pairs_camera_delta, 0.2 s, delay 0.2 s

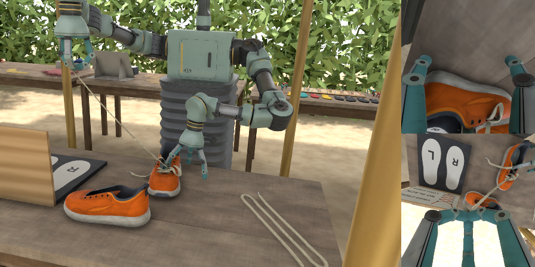R -367 -189 956, -4 95 32, 88 19 -44, 0, tips 0 -7 134, 6 4 134, -6 4 135. L -53 127 1204, -20 95 23, 82 29 -50, 142, tips 0 82 147, 71 -41 147, -71 -41 147. Base. Camera 535, 5 -95 -32

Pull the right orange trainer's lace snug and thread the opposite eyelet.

R: position x=-4 y=-4 z=-3 thumb thumb_x=+0 thumb_y=+7 thumb_z=-5 index index_x=-8 index_y=-4 index_z=-6 middle middle_x=+9 middle_y=-5 middle_z=-7 | L: position x=+2 y=+4 z=+1 rotation rx=+0.6 ry=-0.1 rz=-0.8 grip=-9 thumb thumb_x=+0 thumb_y=+0 thumb_z=+0 index index_x=+0 index_y=+0 index_z=+0 middle middle_x=+6 middle_y=+6 middle_z=+3 | base forward=+0 left=+0 turn_left=+0.0
